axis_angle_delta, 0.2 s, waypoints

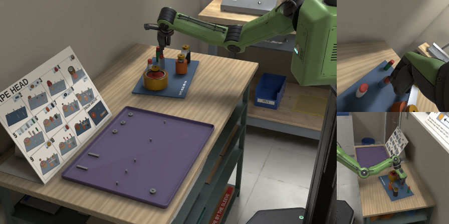R 505 -582 93, 2 -2 -100, -3 -100 2, 0, tips 21 44 80, 18 44 123, 6 44 74, -10 40 66. Base. Camera 608 1205 918, -6 -84 -54, -100 8 -2

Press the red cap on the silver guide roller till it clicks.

position: -0.3 0.5 -1.0; rotation: 0.56 0.83 0.00 1.2; thumb: 0.0 0.1 0.0; index: -0.1 0.6 0.2; middle: 0.0 0.0 0.0; ring: 0.0 0.0 0.0
base: 0.0 0.0 0.0
